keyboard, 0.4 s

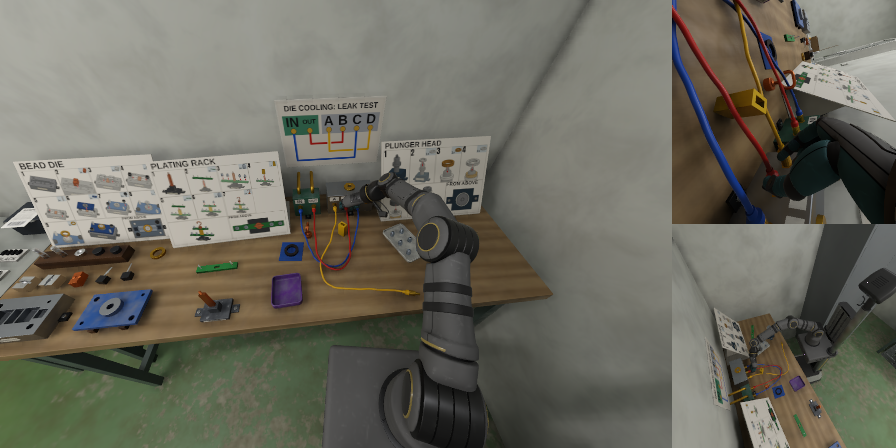R 43 595 628, -12 87 47, -99 -7 -11, 13, tips 12 21 105, 13 57 105, 6 37 62. Base. Head 3 47. Camera 660, 0 74 68, 100 0 0

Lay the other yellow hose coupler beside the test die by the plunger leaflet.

> d12 r12 s26 k1 e8 l1
